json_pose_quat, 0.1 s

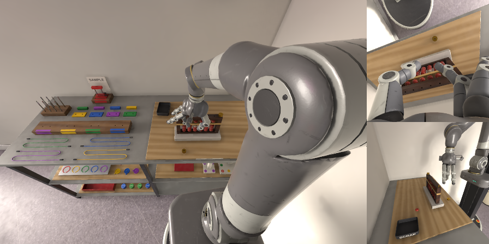R 457 24 222, 1 0 -100, 50 87 1, 34, tips 0 -30 176, 30 123 159, 0 27 178, -30 125 157. Base. Camera 17 145 774, 65 -10 -76, -15 -99 0
{"arm": {"position": [0.457, 0.024, 0.222], "rotation": [0.003, 0.258, 0.966, 0.002], "gripper": 0.034, "thumb": [0.000, -0.030, 0.176], "index": [0.030, 0.123, 0.159], "middle": [0.000, 0.027, 0.178], "ring": [-0.030, 0.125, 0.157]}, "base": [0.000, 0.000, 0.000]}

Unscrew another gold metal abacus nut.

{"arm": {"position": [0.466, 0.004, 0.239], "rotation": [-0.002, 0.420, 0.908, -0.001], "index": [0.030, 0.125, 0.157]}}
